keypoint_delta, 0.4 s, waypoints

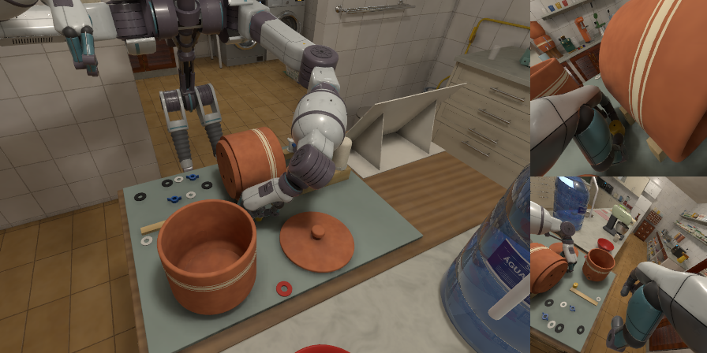R -393 256 675, 0 100 -1, 43 -1 -90, 29, tips 24 24 133, 25 92 135, 9 54 93. L -7 630 568, -2 99 17, 98 -1 18, 9, tips 25 -36 133, 27 -77 136, 9 -54 83. Base. Camera 656, 1 64 77, 100 -2 0

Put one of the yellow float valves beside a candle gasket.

R500500500502500496498500504t500500500i500500499m500500500 L500477500491499498509499502t502483493i502517491m500499496
